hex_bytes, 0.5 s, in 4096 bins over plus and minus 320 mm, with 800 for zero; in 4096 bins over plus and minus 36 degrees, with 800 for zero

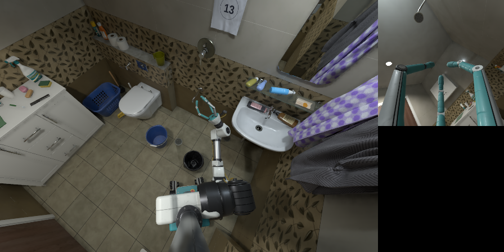R 73 723 557, -59 -65 47, -49 76 43, 39, tips 0 -26 200, 22 13 199, -22 13 199. Base. Head -7 63. Camera 1946, 0 89 45, 100 0 0

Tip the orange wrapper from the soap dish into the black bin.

B0C7AF7C4723C06A28C6C800800800800800800800800800800800800800800
